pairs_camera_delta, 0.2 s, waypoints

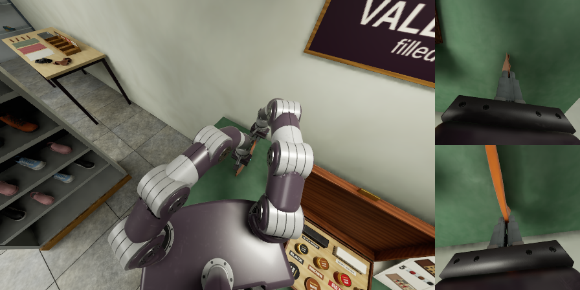R 245 -29 919, 1 57 82, -81 -48 34, 9. L 123 112 823, 1 56 83, -81 -48 34, 2. Base. Head -8 55. Camera 1672, 0 -57 -82

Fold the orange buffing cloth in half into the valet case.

R: position x=-10 y=-7 z=-12 rotation rx=-0.1 ry=+0.0 rz=+0.0 grip=-4 | L: position x=-11 y=-7 z=-12 rotation rx=-0.1 ry=-0.2 rz=+0.1 grip=-2 | base forward=+0 left=+0 turn_left=+0.0
